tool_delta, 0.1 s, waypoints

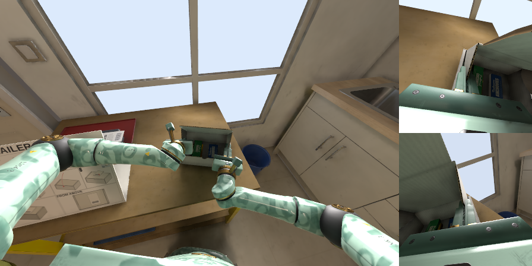R 127 479 368, 19 6 98, 98 6 -19, 2. L -74 472 399, 8 59 81, 100 -5 -6, 2. Base. Camera 1387, 0 73 69, 100 0 0

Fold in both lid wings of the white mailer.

R500500501500500499498 L499500500500498499520 B500500500
